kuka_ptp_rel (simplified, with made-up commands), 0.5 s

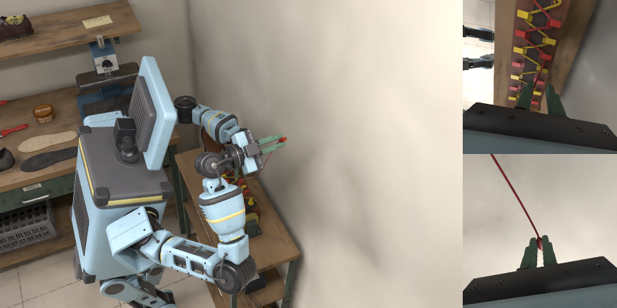R joints 127 53 -38 114 55 -90 80, 446 -312 750, 100 4 1, -4 79 61, 11. L joints 102 19 -83 88 84 -95 -21, 500 56 194, 0 0 -100, 100 0 0, 26. Torso joints 472. Base. Camera -12 -1066 1617, 27 64 -73, 92 -38 0

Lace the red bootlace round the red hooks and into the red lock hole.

R: PTP_REL {A1 -0.24, A2 0.24, A3 0.13, A4 -0.15, A5 -0.18, A6 0.64, A7 -0.35}
R: GRIP(0.0)
L: PTP_REL {A1 2.24, A2 -6.05, A3 -0.15, A4 -2.69, A5 1.82, A6 -0.89, A7 3.54}
